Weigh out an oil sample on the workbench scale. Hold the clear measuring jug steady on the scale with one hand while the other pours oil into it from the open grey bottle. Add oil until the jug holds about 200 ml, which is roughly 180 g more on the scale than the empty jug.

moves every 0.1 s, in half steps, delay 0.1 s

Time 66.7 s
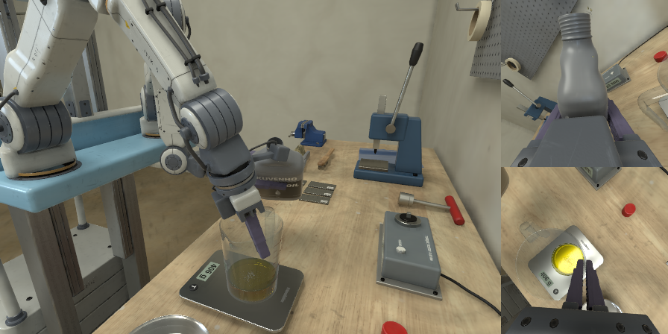C520 R504578354527595517535507407028e440466366 L521560406599516501490562422057e454477415

L541506567459472502500
R498498502 L534508572460474500500
R496488499 L524514582458474498500
R492474497 L513520591458476496500
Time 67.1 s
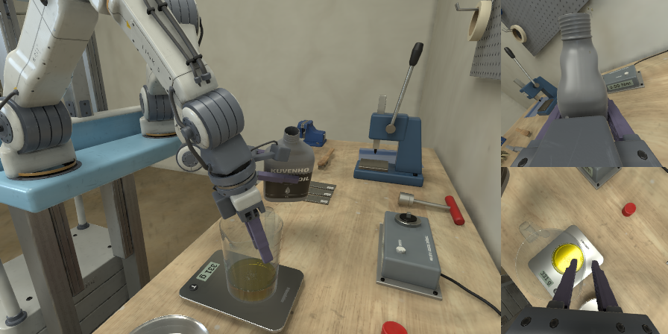C520 R504578354527595517535507407028e440466366 L527561416598519510501544410057e459477418

R487454492 L497528605458476496500
R482438487 L483536615458478494500
R476424484 L472546621460480494500
R474416484 L465554618464484495500
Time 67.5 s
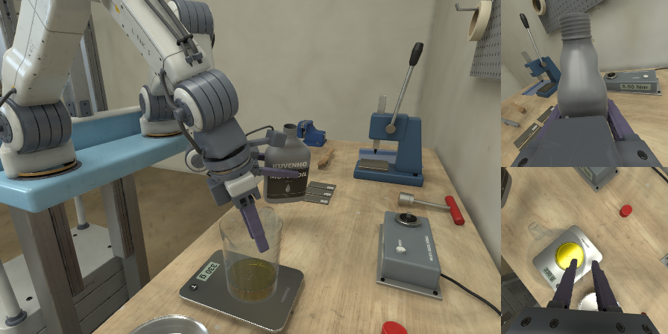C520 R502570353527595517535507407028e437462367 L527566433596520518514521403057e466479420

R476418484 L465562602470486496500
R480428487 L470566581476488497500
R484442488 L480566554484492496500
R487456492 L487560534490494497500
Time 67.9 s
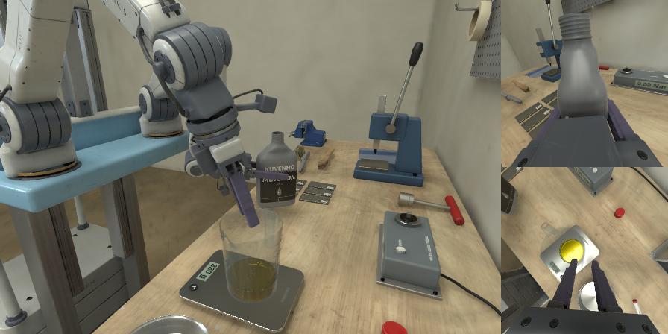C520 R498558351527595517535507407028e429457370 L522577449595521522522504402057e475492418

L493550519
R494488497 L497536510
R498496500 L497520504
hold
